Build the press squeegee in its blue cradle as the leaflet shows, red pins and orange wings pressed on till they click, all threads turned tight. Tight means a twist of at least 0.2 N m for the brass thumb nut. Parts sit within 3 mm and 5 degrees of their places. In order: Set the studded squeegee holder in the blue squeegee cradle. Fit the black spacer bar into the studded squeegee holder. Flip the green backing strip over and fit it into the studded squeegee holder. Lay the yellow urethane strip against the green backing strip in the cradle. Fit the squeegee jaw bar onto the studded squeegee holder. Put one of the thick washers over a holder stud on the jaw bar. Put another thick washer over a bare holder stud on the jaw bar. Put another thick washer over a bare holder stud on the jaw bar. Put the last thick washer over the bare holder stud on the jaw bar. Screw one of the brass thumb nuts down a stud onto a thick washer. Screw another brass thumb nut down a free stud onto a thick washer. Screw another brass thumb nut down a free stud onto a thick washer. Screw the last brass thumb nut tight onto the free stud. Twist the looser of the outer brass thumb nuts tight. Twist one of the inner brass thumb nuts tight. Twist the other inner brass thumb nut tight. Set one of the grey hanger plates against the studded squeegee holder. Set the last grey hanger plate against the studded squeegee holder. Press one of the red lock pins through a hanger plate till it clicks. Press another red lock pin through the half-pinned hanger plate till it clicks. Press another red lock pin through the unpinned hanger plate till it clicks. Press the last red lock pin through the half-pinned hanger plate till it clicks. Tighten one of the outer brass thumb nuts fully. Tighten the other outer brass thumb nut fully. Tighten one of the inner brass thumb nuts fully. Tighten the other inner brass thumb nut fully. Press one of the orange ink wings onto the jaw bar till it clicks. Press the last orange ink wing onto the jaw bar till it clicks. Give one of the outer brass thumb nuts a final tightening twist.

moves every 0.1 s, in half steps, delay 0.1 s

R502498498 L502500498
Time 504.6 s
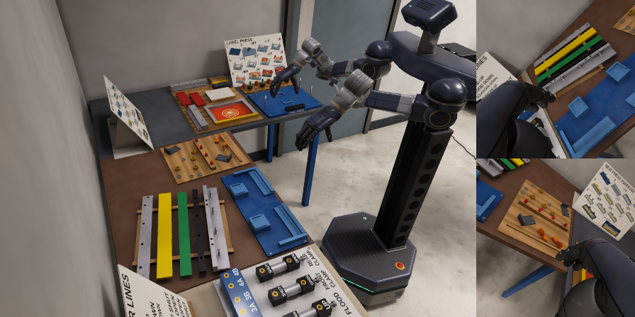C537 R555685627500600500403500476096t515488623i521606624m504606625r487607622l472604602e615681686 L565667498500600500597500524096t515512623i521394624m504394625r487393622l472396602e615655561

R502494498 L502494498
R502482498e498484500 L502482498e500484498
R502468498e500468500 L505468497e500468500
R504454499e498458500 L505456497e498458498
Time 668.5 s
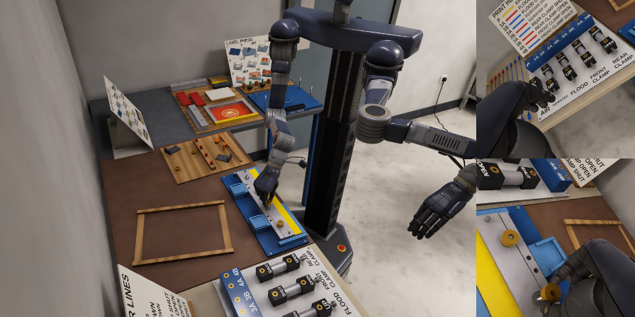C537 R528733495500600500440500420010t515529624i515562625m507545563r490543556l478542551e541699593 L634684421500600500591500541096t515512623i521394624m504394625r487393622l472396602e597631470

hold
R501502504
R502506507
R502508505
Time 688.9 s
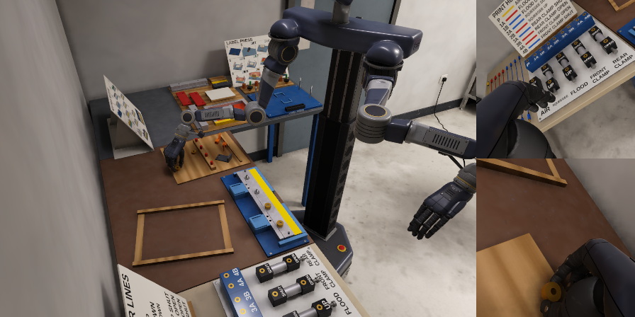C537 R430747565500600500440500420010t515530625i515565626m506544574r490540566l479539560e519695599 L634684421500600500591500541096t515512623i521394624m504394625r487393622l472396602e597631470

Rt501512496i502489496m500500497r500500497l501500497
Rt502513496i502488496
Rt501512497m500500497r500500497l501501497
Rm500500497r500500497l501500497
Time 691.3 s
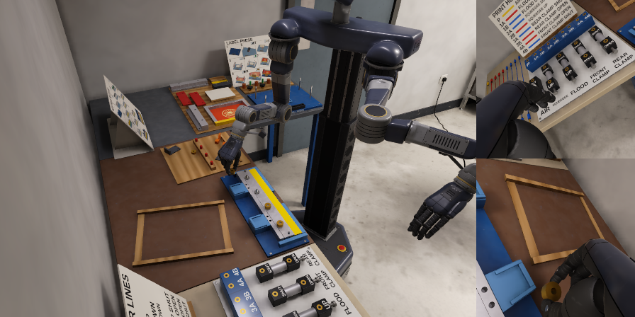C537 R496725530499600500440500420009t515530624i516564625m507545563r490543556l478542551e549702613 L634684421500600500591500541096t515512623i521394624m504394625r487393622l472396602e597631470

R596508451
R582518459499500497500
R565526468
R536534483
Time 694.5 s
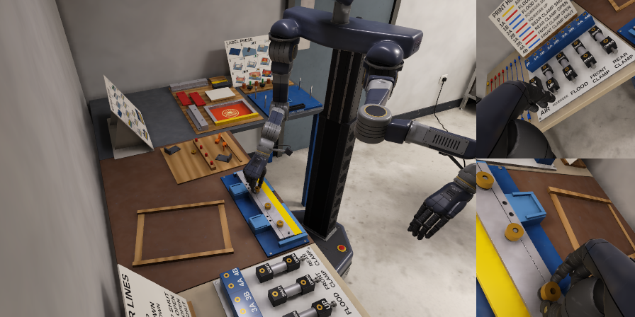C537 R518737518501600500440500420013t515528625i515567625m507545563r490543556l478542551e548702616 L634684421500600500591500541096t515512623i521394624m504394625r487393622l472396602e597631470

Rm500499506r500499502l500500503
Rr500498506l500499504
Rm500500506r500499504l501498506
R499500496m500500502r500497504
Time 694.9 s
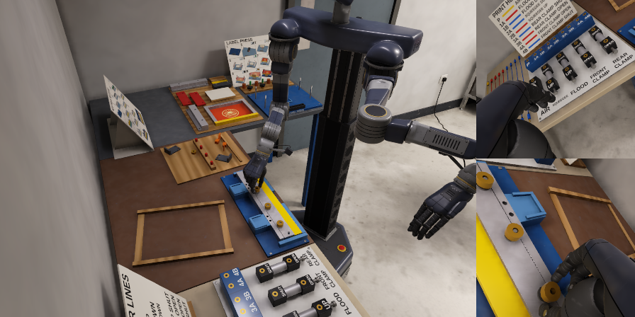C537 R518737518501600500440500420017t515524625i515569625m507544567r490542558l478542554e548702616 L634684421500600500591500541096t515512623i521394624m504394625r487393622l472396602e597631470

R500500477m500500502r500498503l500499502
R498498465501500503500m500500502r500499503l500500502
R489498464
R477498470t501506499m500500502
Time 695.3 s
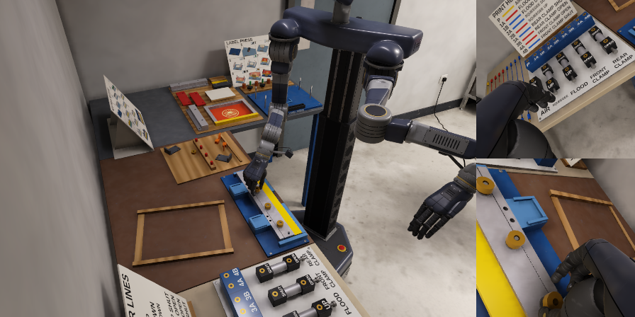C537 R518737514500600501440501420023t514519625i515569625m507544570r490539563l478540558e546702611 L634684422500600500591500541096t515512623i521394624m504394625r487393622l472396602e597631470

R462498482498500499500t499510499m500500502r500501501
R457500502t496511498r500501501l501499501
R468500529t493508498m500500502r500501501
R488500545t493503499r500500501
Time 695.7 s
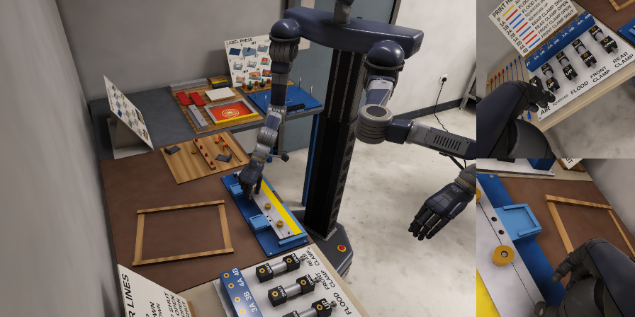C537 R512737509500600500440500420015t520526624i515569625m507544573r490540565l478540559e544702606 L634685421500600501591500542096t515512623i521394624m504394625r487393622l472396602e597631470

R511500542t496499500
R525500530t498496501
R535500515t500495501
R533500497t502495501
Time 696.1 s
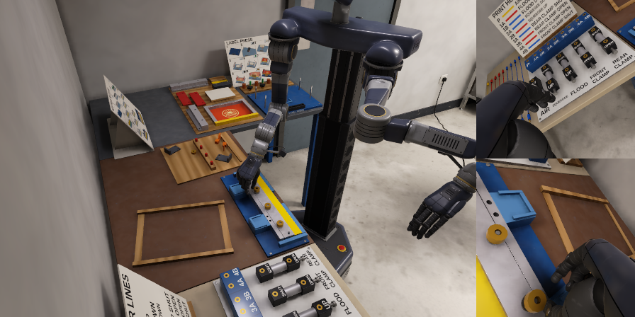C537 R513737517500600500440500420012t511529623i515569625m507544574r490540566l479539560e547702613 L634684422500600500591500541096t515512623i521394624m504394625r487393622l472396602e597631470

R524500479t504496501
R511498468t506498501
R493498466t507502501
R478498471t506507500
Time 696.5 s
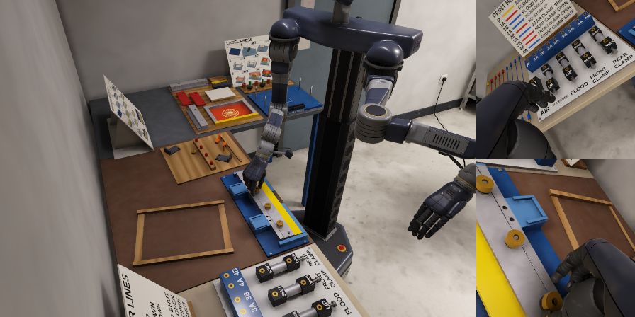C537 R518737514500600501440501420024t511518625i515569625m507544574r490540566l479539560e546702611 L634684422500600500591500541096t515512623i521394624m504394625r487393622l472396602e597631470

R462498482t503510499
R456498499t499512498
R466498524t494510498
R485500541t492505499
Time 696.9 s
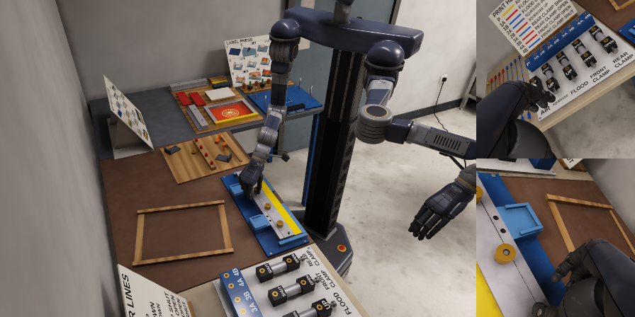C537 R513737510500600500440500420016t523525624i515569625m507544574r490540566l479539560e544702607 L634685421500600501591500542096t515512623i521394624m504394625r487393622l472396602e597631470

R505502544t492499500
R522502533t493494501
R536502519t496490502
R538502501t500489502
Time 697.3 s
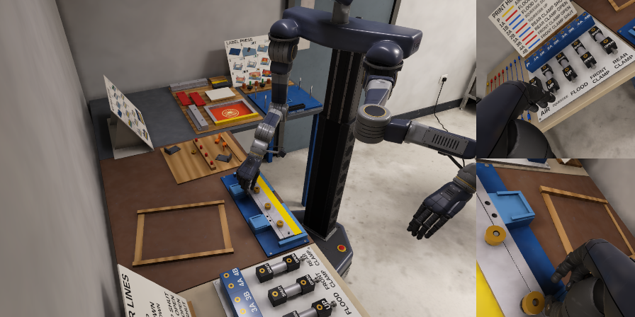C537 R512737517500600500440500420007t513534622i515569625m507544574r490540566l479539560e547702613 L633684422500600500591500541096t515512623i521394624m504394625r487393622l472396602e597631470

R528502480t503490502
R512500466t506495502
R493498466t505499501
R476498472t505505500
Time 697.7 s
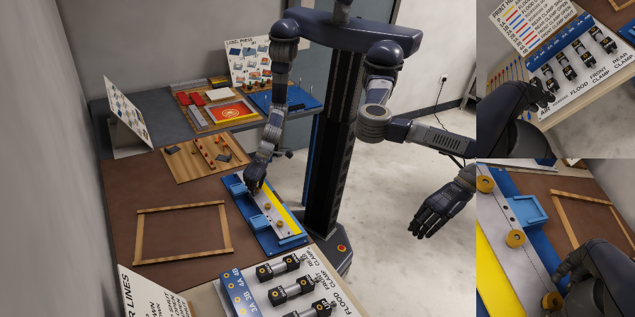C537 R518738514500600501440500420024t511517625i515569625m507544574r490540566l479539560e546702611 L634684422500600500591500542096t515512623i521394624m504394625r487393622l472396602e597631470

R462498482t503509499
R458498500t499512499
R467500527t494512498
R480500544t491511499
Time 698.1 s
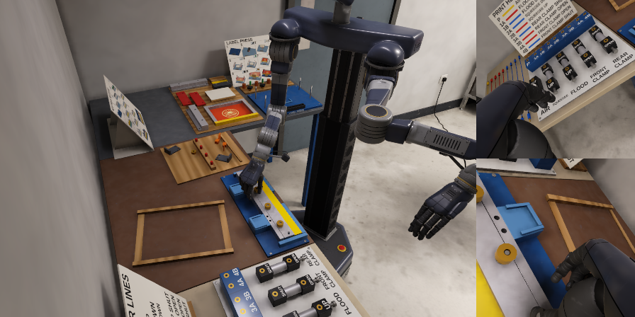C537 R514737509501600500440501420023t525518625i515569625m507544574r490540566l479539560e544702607 L634685421500600501591500542096t515512623i521394624m504394625r487393622l472396602e597631470

R500502547t488502499
R521504537t490495501
R535504521t493490502
R538502501t498489502
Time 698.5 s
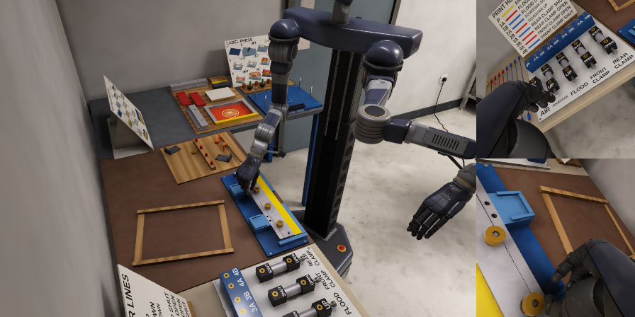C537 R512737517500600500440500420006t513535622i515569625m507544574r490540566l479539560e547702613 L633684421500600500591500541096t515512623i521394624m504394625r487393622l472396602e597631470

R530502481t502489502
R514500467t506493501
R496500464t508498501
R478498471t508505500
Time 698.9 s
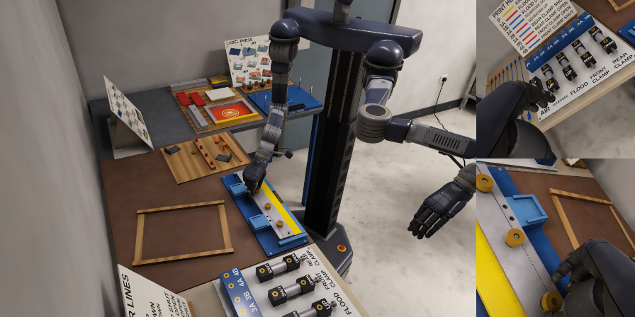C537 R518738514500600501440500420024t507517624i515569625m507544574r490540566l479539560e546702612 L634684422500600500591500542096t515512623i521394624m504394625r487393622l472396602e597631470

R462498482t506511500
R456498499t501514499
R465498526t496515499
R479500541t492513498
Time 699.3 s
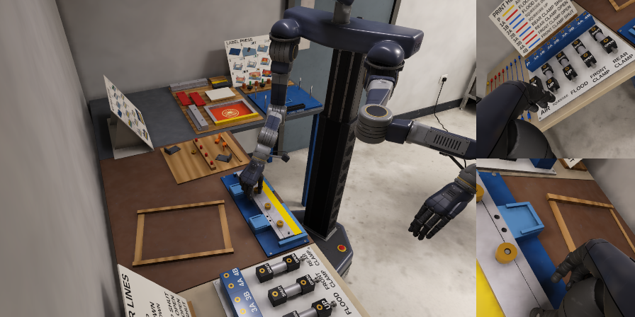C537 R514738510501600500440501420025t526516625i515569625m507544574r490540566l479539560e544702607 L634685421500600501591500542096t515512623i521394624m504394625r487393622l472396602e597631470

R498500546t489505499
R520504539t488496500
R537504526t490490502
R542502513t494486503
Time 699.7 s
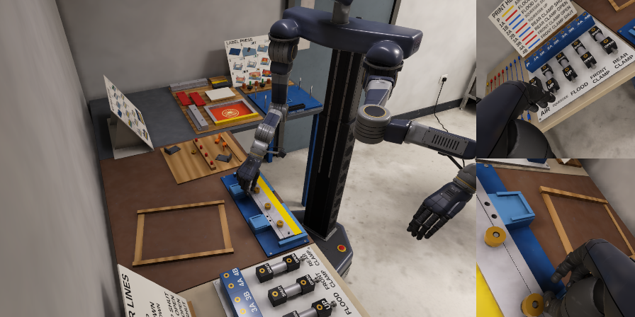C537 R512737517500600500439500420003t515539621i515569625m507544574r490540566l479539560e547702613 L633684421500600500591500541096t515512623i521394624m504394625r487393622l472396602e597631470

R528502506t500485503
Rt504490502
Rt505497501
Rt505501501
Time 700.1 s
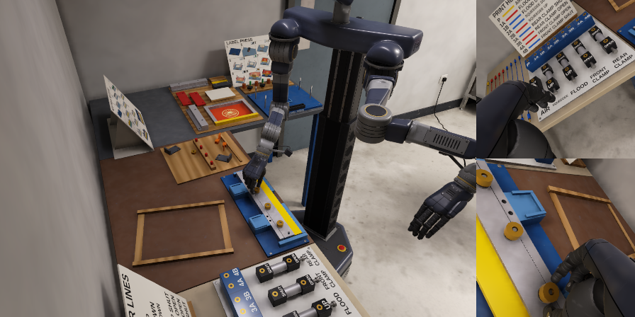C537 R518738518500600500440500420019t510523624i515569625m507544574r490540566l479539560e548702615 L634684421500600500591500542096t515512623i521394624m504394625r487393622l472396602e597631470

hold
R501498504t502502500
R513502507
R526506511
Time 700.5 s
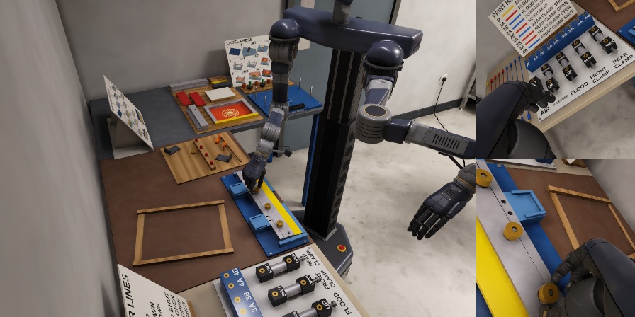C537 R517738518500600500440500420018t515524625i515569625m507544574r490540566l479539560e548702615 L634684421500600500591500541096t515512623i521394624m504394625r487393622l472396602e597631470

R506504524
R475502534
R466502511
R479500476i500494499
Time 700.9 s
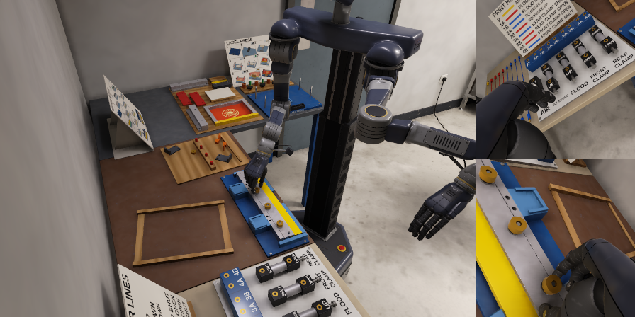C537 R518738522500600500440500420019t515524625i515574626m507544574r490540566l479539560e550701619 L634684421500600501591500542096t515512623i521394624m504394625r487393622l472396602e597631470

R502498458i500498500
R529500461i499500500
R534498493
R523498530t504506499
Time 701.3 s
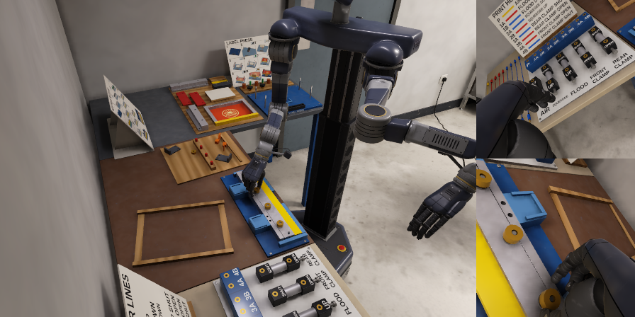C537 R518739515500600501440501420022t512520625i515569625m507544574r490540566l479539560e546702613 L633684421500600500591500541096t515512623i521394624m504394625r487393622l472396602e597631470

R495500549t501502500
R467498545
R463500514i500496499
R480500474i501494499
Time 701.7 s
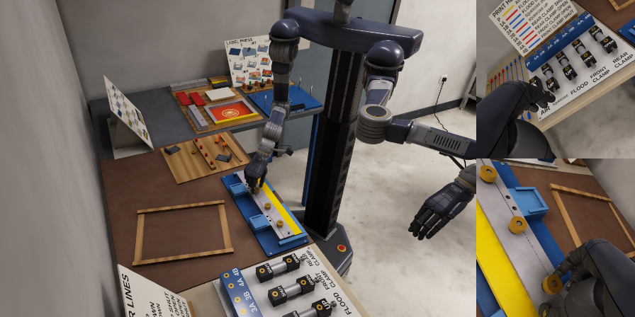C537 R519738521500600500440500420019t516525624i515574626m507544574r490540566l479539560e550701619 L634684421500600501591500542096t515512623i521394624m504394625r487393622l472396602e597631470

R505500455i500499500
R531500460
R534498493
R521498531t503506499
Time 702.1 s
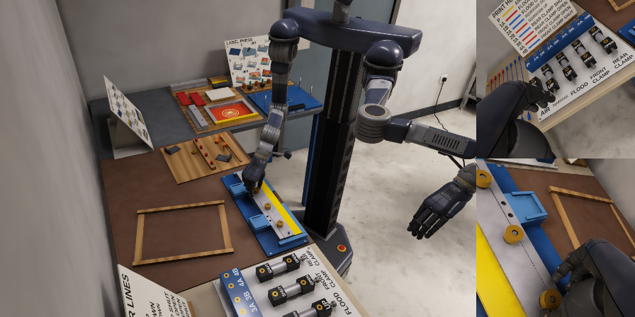C537 R518739515500600501440501420022t512520625i515570625m507544574r490540566l479539560e546702613 L633684421500600500591500541096t515512623i521394624m504394625r487393622l472396602e597631470

R495500551t501502499
R469498546
R466500513t500499500
R480502474i501494499
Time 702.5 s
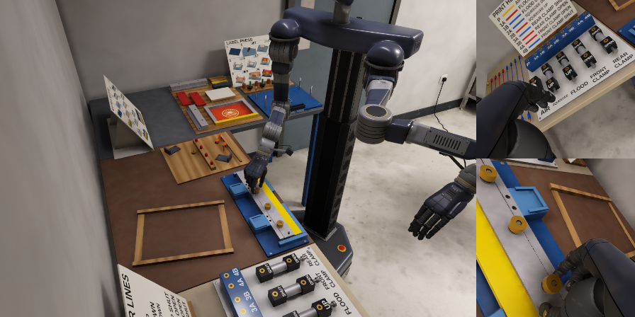C537 R518739522500600500440500420019t515525624i515574626m507544574r490540566l479539560e550701619 L634684421500600501591500542096t515512623i521394624m504394625r487393622l472396602e597631470

R503500455i501498500
R531500460i500499500
R534498493
R523496531t504506500
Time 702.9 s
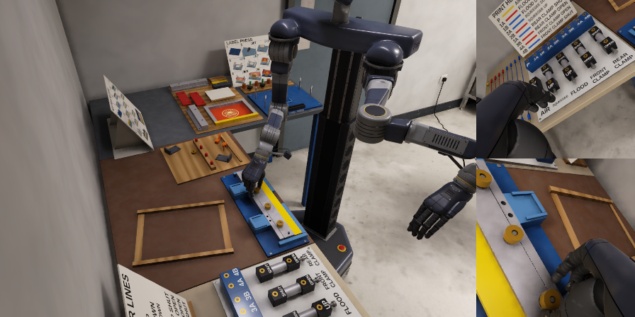C537 R518739515500600501440501420022t512519625i515569626m507544574r490540566l479539560e546702613 L633684421500600500591500541096t515512623i521394624m504394625r487393622l472396602e597631470

R495498549t501502500
R469500546
R463502514
R478500473i500495499
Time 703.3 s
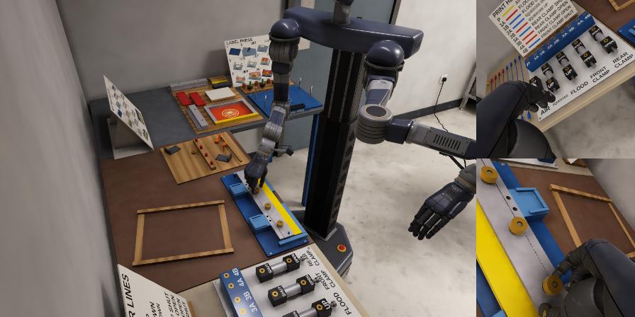C537 R518739522500600500440500420019t516524624i515573626m507544574r490540566l479539560e550701619 L634684421500600501591500542096t515512623i521394624m504394625r487393622l472396602e597631470

R503498456
R531500460i500499500
R536498494i500501500
R523496531t503506499
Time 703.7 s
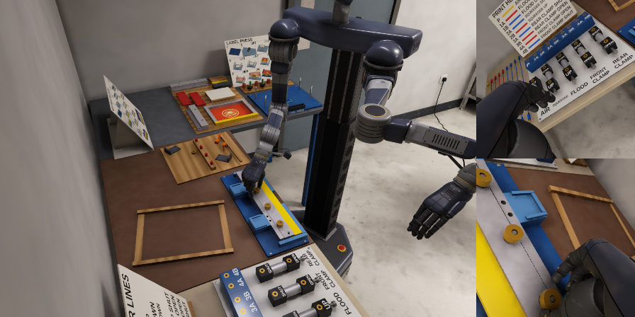C537 R517739516500600501440501420021t512520625i515569625m507544574r490540566l479539560e546702613 L633684421500600500591500541096t515512623i521394624m504394625r487393622l472396602e597631470

R495498549
R469498544
R466502513i500496499
R478502473t500499500i500494499
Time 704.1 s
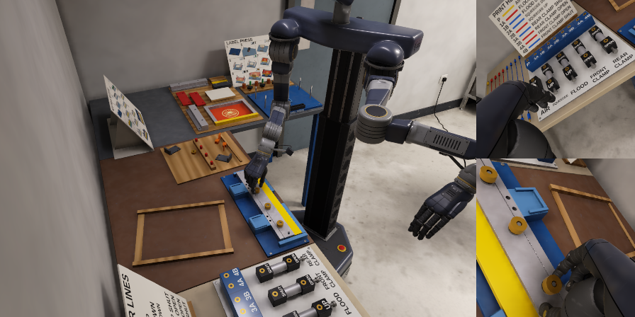C537 R518739522500600500440500420019t515525624i515574626m507544574r490540566l479539560e550701619 L634684421500600500591500542096t515512623i521394624m504394625r487393622l472396602e597631470

R503498455i500498500
R531498460
R534498493t502503500
R523498531t503506500
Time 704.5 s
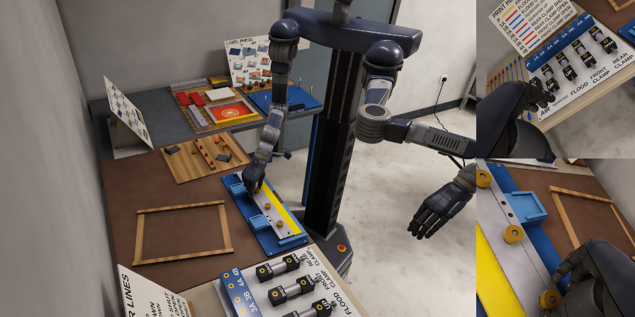C537 R518739515500600501440501420022t513519624i515569625m507544574r490540566l479539560e546702613 L633684421500600500591500541096t515512623i521394624m504394625r487393622l472396602e597631470

R496498552
R469498546t500501500
R470502532
R488500515i500494499
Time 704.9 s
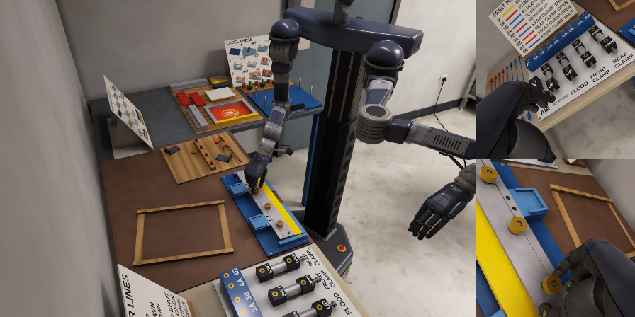C537 R518739522500600500440500420019t516525624i515574626m507544574r490540566l479539560e550701619 L634684421500600500591500542096t515512623i521394624m504394625r487393622l472396602e597631470

Ri500498500
R499500502t500499500i499500500
Rt500497500i500503500
R499486502
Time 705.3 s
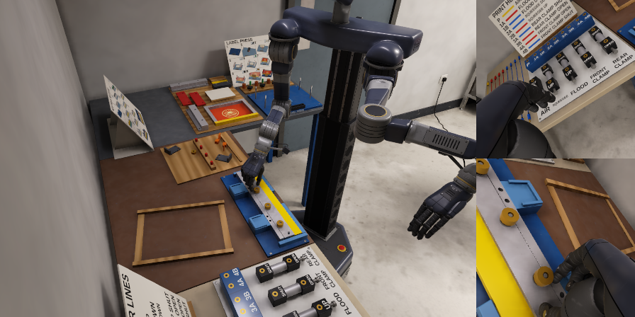C537 R516739524500600500440500420016t515525624i515569625m507544574r490540566l479539560e551701620 L634684421500600500591500541096t515512623i521394624m504394625r487393622l472396602e597631470

R499468504
R486462516500508500500
R469468534500520500500
R451476555500532500500
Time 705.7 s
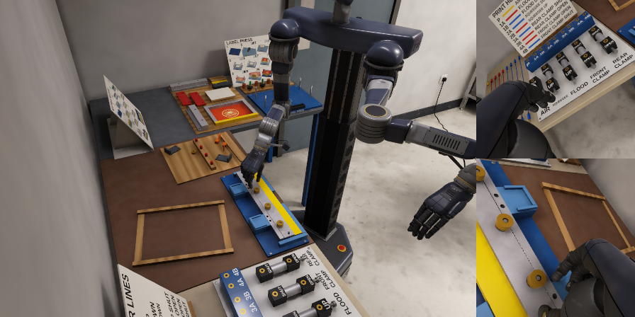C537 R515734525500600500438500421020t515522624i515571625m507544574r490540566l479539560e551701619 L634684421500600500591500541096t515512623i521394624m504394625r487393622l472396602e597631470

R437482571500540500500
R424488581500546500500
R421492584500550500500
R420496586500552500500
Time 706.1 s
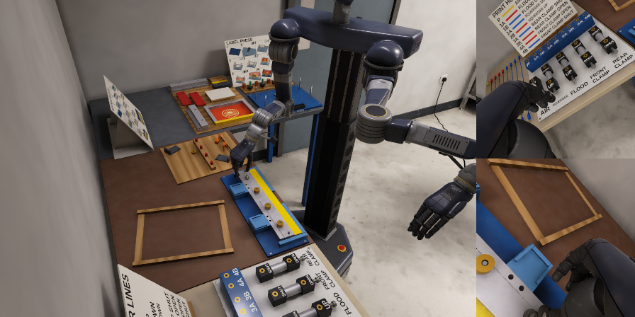C537 R502729539500600500418500443021t515522624i515571625m507544574r490540566l479539560e554701623 L634684421500600500591500541096t515512623i521394624m504394625r487393622l472396602e597631470

R419498586500550500500
R419498586500550500500
R419498586500552500500
R420502586502552501500
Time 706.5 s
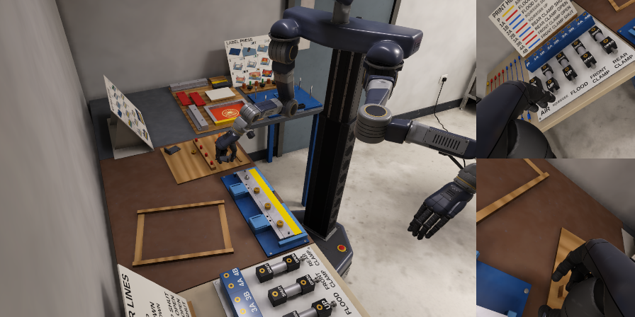C537 R486729555501600500404500473021t515522624i515571625m507544574r490540566l479539560e557700622 L634684421500600500591500541096t515512623i521394624m504394625r487393622l472396602e597631470

R420504586502550501500
R419506586500550500500
R419506586500550500500
R421510584501550503500
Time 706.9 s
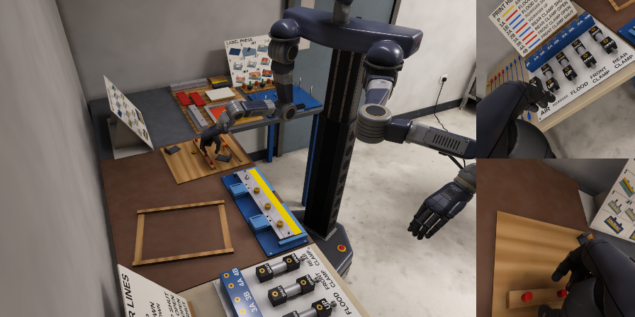C537 R466730576501600499401501517021t515522624i515571625m507544574r490540566l479539560e553702615 L634684421500600500591500541096t515512623i521394624m504394625r487393622l472396602e597631470

R424514581501550503500
R433518574502544501500
R444522561500534500500
R465528538500522500500
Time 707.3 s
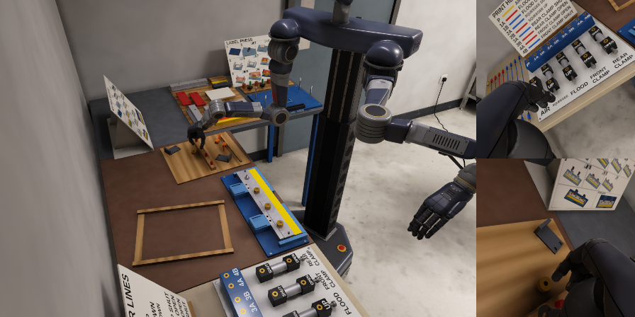C537 R449733593501600500414501552021t515522624i515571625m507544574r490540566l479539560e543702607 L634684421500600500591500541096t515512623i521394624m504394625r487393622l472396602e597631470

R486530516
R498522506501502503500
hold
hold
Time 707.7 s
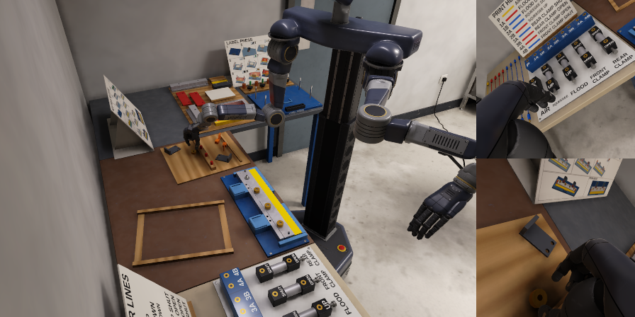C537 R444738598501600499420501560021t515522624i515571625m507544574r490540566l479539560e540701605 L633684421500600500591500541096t515512623i521394624m504394625r487393622l472396602e597631470

hold
hold
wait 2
R502500501
hold
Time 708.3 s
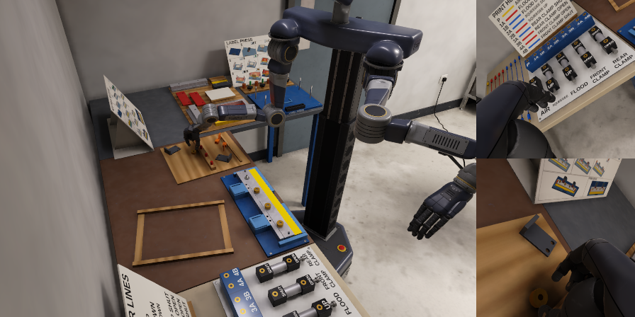C537 R444739598500600500420500560021t515522624i515571625m507544574r490540566l479539560e540701605 L634684421500600500591500541096t515512623i521394624m504394625r487393622l472396602e597631470

hold
R502512501
R503524499501500498500
R503526499
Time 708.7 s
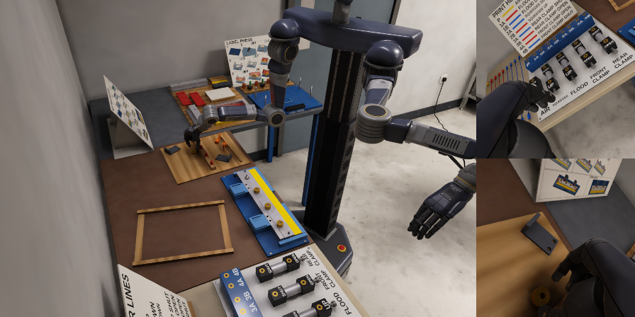C537 R445740598500600500420500560021t515522624i515571625m507544574r490540566l479539560e541701605 L634684421500600500591500541096t515512623i521394624m504394625r487393622l472396602e597631470

R502522501
R501520503
R501518503
R501512503
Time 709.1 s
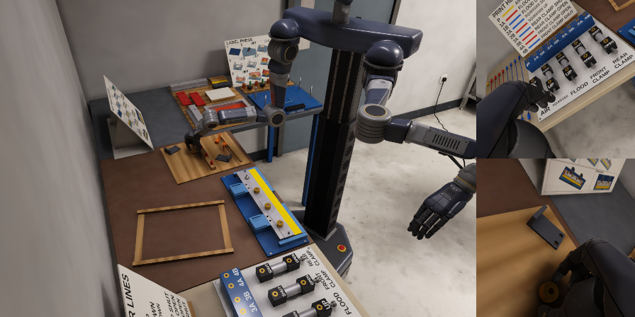C537 R445746597501600500420500560021t515522624i515571625m507544574r490540566l479539560e541701606 L634684421500600500591500541096t515512623i521394624m504394625r487393622l472396602e597631470

hold
R499500502
Rt500504500i500497500
Rt500505500i500496500
Rt500505500i500496500
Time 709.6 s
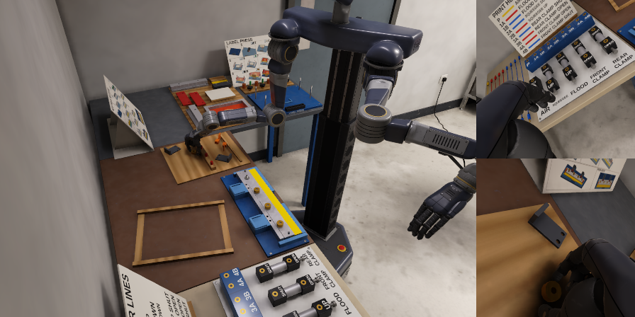C537 R445747597501600500420500560018t515524624i515570625m507544574r490540566l479539560e541701606 L634684421500600500591500541096t515512623i521394624m504394625r487393622l472396602e597631470

Rt500504500i500496500
Rt500504500i500496500
Rt500504500i500496500
Rt499500500i500499500
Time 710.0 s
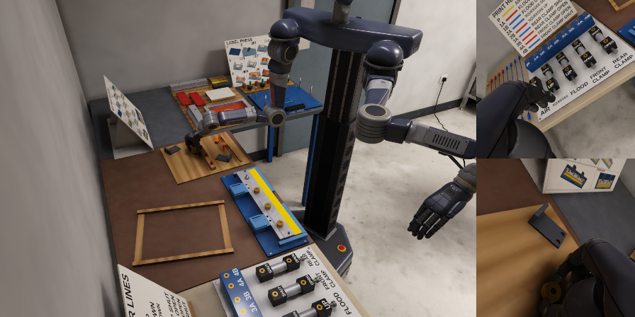C537 R445747597501600500420500560012t515528624i515567626m507544574r490540566l479539560e541701606 L634684421500600500591500541096t515512623i521394624m504394625r487393622l472396602e597631470

Rt500504499i501495499m500500499l500500499
Rt500508498i501491498m500500497r500500497l500500497
Rt501511497i501489497l501500497
Rm500500497r500500497
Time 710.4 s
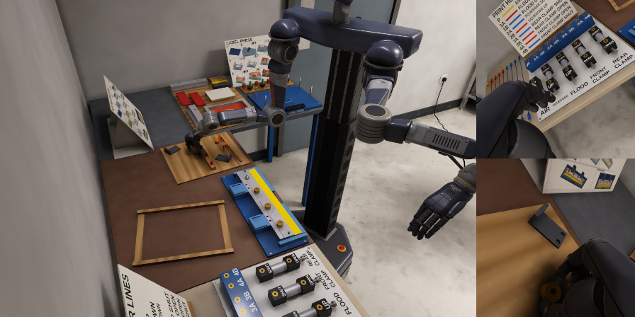C537 R445747597501600500420500560010t515529624i515565625m507544572r490540564l479539558e541701606 L634684421500600500591500541096t515512623i521394624m504394625r487393622l472396602e597631470

Rt501512497i502489497m500500497r500500497l501501497
Ri502489497m500500497
Rm500500497r500500497
Rm500500497r500500497l500500498
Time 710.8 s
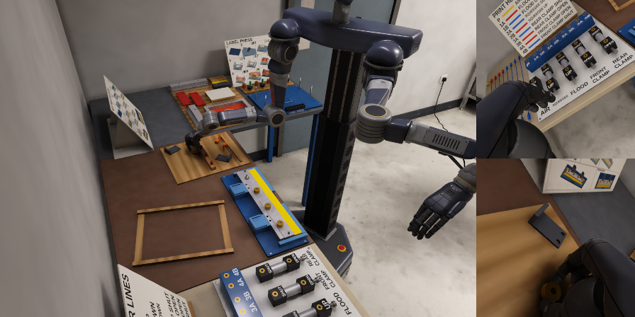C537 R445747597501600500420500560009t516530624i516565625m507544569r490540561l479540555e541701606 L634684421500600500591500541096t515512623i521394624m504394625r487393622l472396602e597631470

R501496503
R501482503m500500497r500501498l500500498
R503466499500498500500
R515456486500488500500
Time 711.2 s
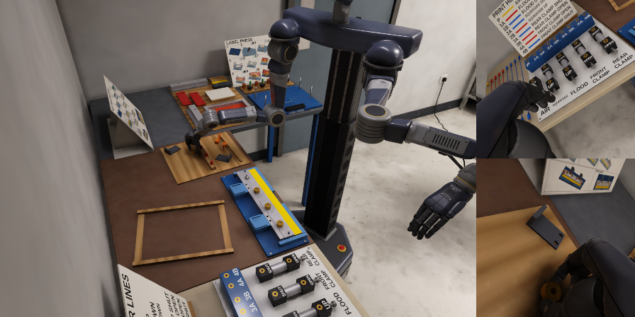C537 R445744597501600500420500560009t516530624i516565625m507544565r491540558l479540553e541701606 L634684421500600500591500541096t515512623i521394624m504394625r487393622l472396602e597631470

R533454472500476500500m500501498r499501499l500501499
R556456456500464500500
R571458443498452499500
R579464435498444499500r500501499l500501499
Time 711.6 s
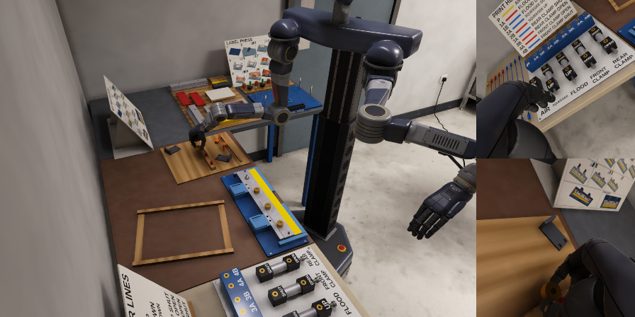C537 R454734589500600501409500541010t516530624i516565625m507545563r490541557l479541552e547702609 L634684421500600500591500541096t515512623i521394624m504394625r487393622l472396602e597631470

R580468431500442500500
R581474429500442500500
R580480431498442499500
R580484431498442499500
